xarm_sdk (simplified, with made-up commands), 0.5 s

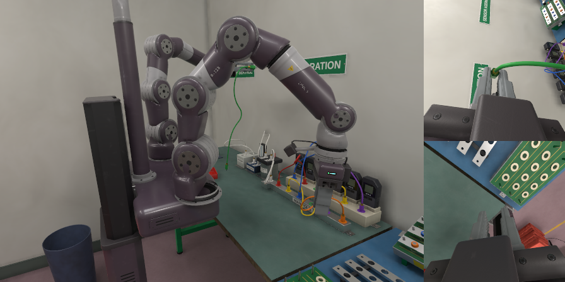R 303 -386 215, -7 6 -100, -65 -76 0, 23. L 434 126 569, 50 -86 -14, -9 10 -99, 13. Base. Camera -149 -771 533, 39 88 -25, 91 -42 -5
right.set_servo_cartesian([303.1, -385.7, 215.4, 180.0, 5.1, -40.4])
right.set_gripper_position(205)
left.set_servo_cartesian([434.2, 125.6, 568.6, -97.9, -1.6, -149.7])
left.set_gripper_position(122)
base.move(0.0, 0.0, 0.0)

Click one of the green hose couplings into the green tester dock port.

right.set_servo_cartesian([303.1, -385.7, 215.4, 179.9, 5.1, -40.4])
left.set_gripper_position(0)
base.move(0.0, 0.3, 0.0)
